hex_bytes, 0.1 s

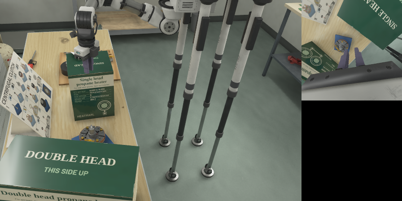R -226 688 1019, -1 100 -1, 45 1 89, 19. Base. Camera 1035, 4 64 77, 100 -6 0

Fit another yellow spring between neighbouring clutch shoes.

8A78FE7F78097FC861D42800800800
